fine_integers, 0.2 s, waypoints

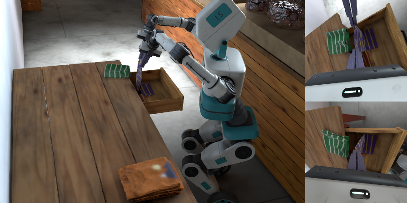R 523 -276 881, 23 32 -92, -94 -16 -30, 3. L 503 -151 893, 34 -29 -90, -94 -17 -30, 2. Base. Camera 375 1807 1864, 2 -85 -53, -100 -6 6
52289,-27576,88105,-21282,17179,258,280,50275,-15120,89321,-22834,20235,-7116,215,0,0,0

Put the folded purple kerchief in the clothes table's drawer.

54295,-27260,82864,-20062,15567,-1963,586,52202,-14744,84003,-20517,19073,-8966,0,-7,2,-2
